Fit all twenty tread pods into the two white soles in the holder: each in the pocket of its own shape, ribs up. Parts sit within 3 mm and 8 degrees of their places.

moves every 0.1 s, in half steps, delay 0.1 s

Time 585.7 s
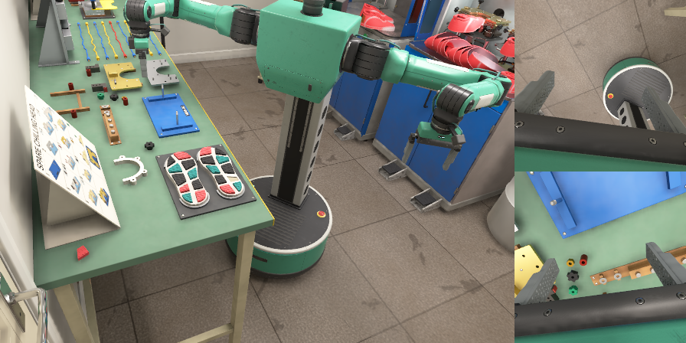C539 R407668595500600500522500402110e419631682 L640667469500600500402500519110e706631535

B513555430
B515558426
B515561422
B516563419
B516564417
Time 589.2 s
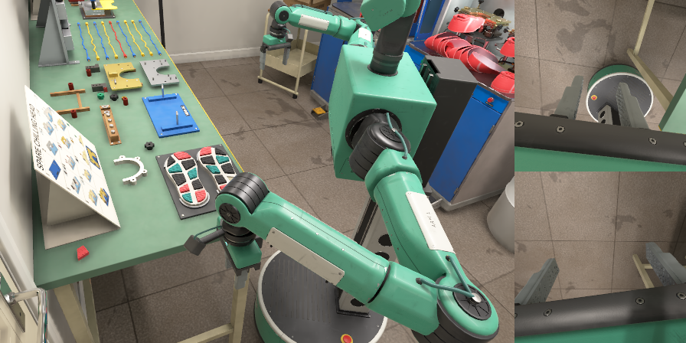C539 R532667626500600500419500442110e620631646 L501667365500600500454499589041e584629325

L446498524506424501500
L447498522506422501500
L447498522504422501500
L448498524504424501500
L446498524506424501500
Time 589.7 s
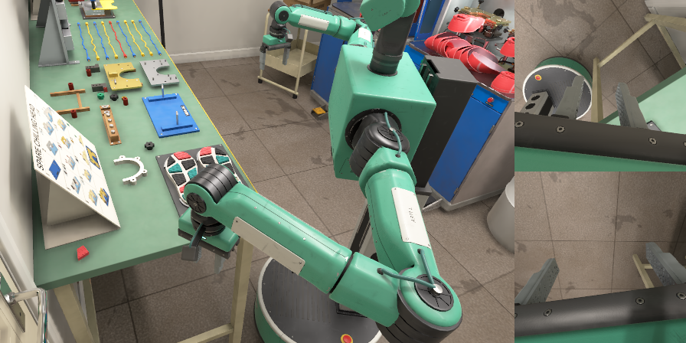C539 R532667626500600500419500442110e620631646 L486667371498600503407497537041e570626326

L446498524506422499500
L449498522506422499500
L446498524506422499500e451488513
L446498524506422499500e450486514
L446498524507424497500e448486516
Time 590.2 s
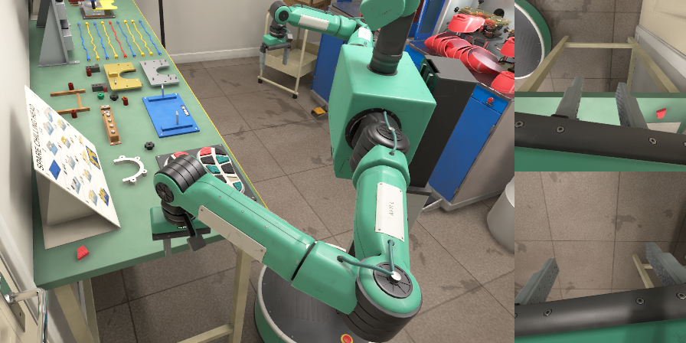C539 R532667626500600500419500442110e620631646 L471667378495600507406498466041e555624329

L447498522509424498500
L447496522509422498500
L449500522507422495500
L448498524507424495500
L446498524509424496500
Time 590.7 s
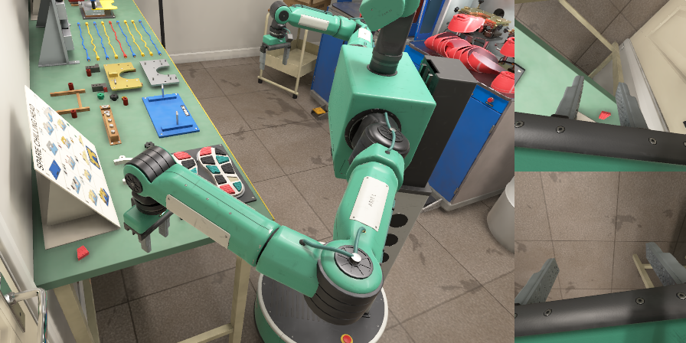C539 R532667626500600500419500442110e620631646 L456667384494599510452505413041e542621333

L446498524509424496500e457490522
L447498522509424496500e456488524
L447496522509422496500
L446498524509422494500
L448498524510424492500
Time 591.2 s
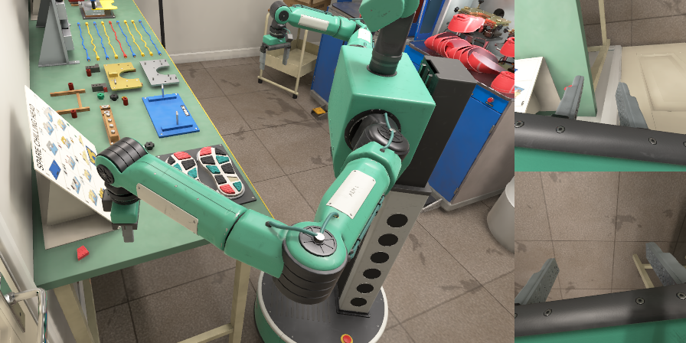C539 R532667626500600500419500442110e620632646 L441667391491599513521514403041e529619340

L447498522512424492500
L447498522511424494500
L447498522511424494500e459492533
L449498522512424492500e456488536
L448496524512424490500
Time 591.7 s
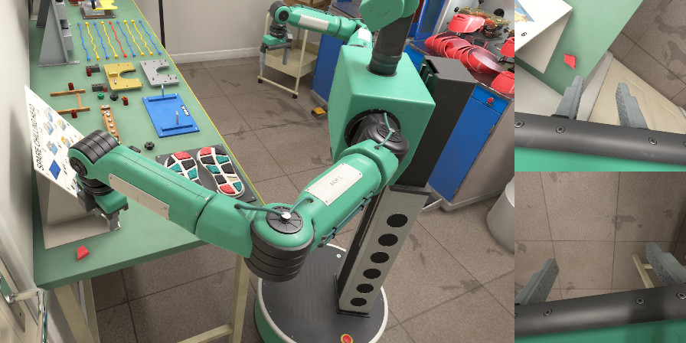C539 R532667626500600500419500442110e621632646 L426667397488598516580519443041e518618348

L446498524512424490500
L447500522512424490500
L447506522512424490500
L447526522514426491500
L449548522515428489500
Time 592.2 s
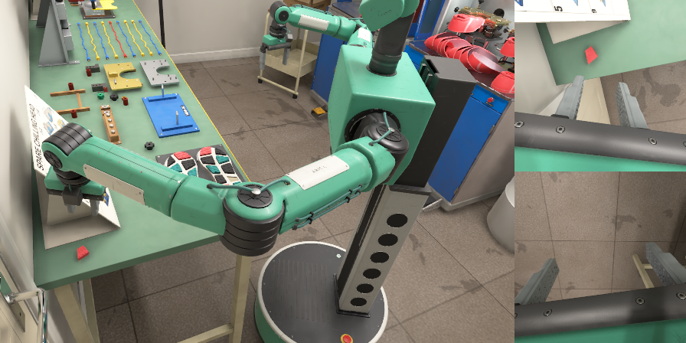C539 R532668626500600500419500442110e621632646 L411668404486597518599512511041e507617359

L453566519512434490500
L462570517510444492500
L478552510507464495500
L489528504504482499500
L498508500
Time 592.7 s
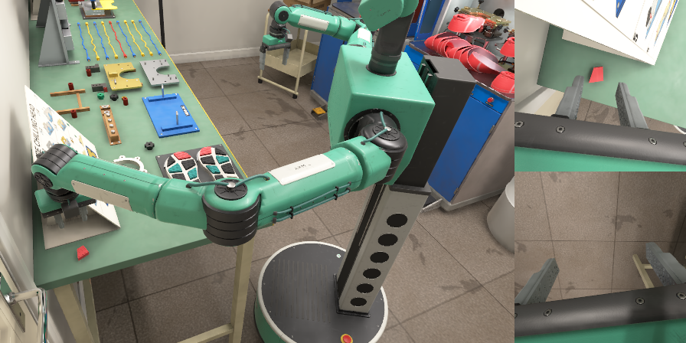C539 R531668626500600500419500442110e621632646 L401684408485597520583501556041e498624369

L502502498500498500500
L502498498
hold
hold
hold
hold
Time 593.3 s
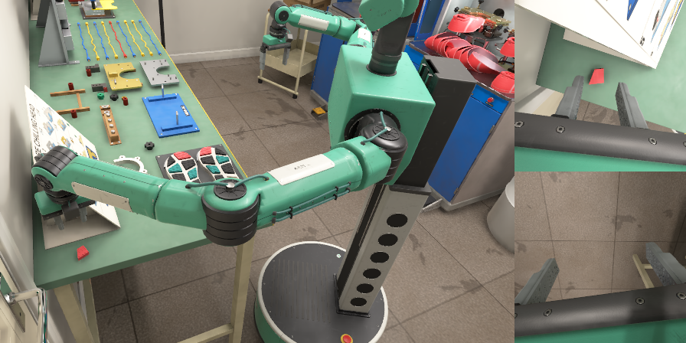C539 R532668626500600500419500442110e621632646 L401684408485597520582501558041e498625370

L503498496
hold
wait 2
L505528497495510497500
L509558494489522494500
L509572494485526491500
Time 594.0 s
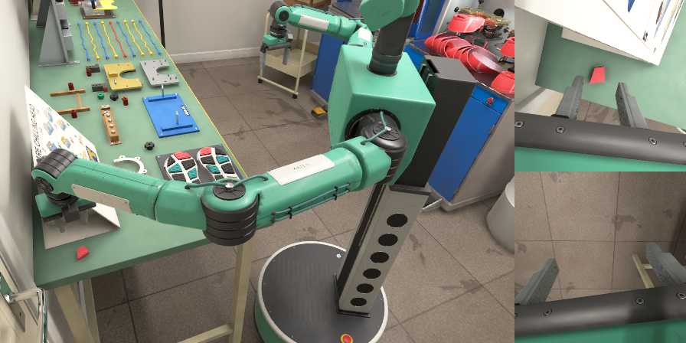C539 R532667626500600500419500442110e621632646 L401689408487597518585501553041e498626370

L509570496487524491500
L507566497493514496500
L507562497496506499500
L504548499
L502534498
